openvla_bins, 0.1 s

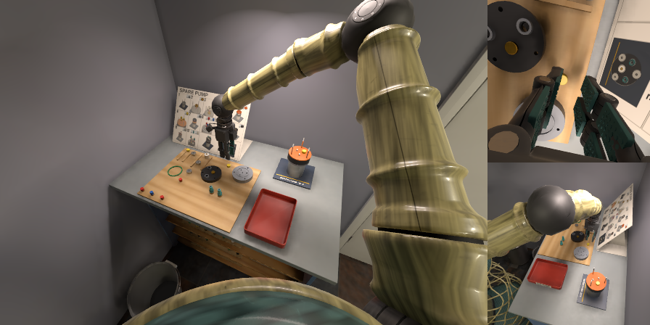R -77 -45 863, 1 73 68, 49 -60 64, 27. Base. Head -13 43. Camera 1521, 0 -73 -68

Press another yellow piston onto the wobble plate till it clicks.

125 129 129 127 127 127 61 128 128 128 128 128
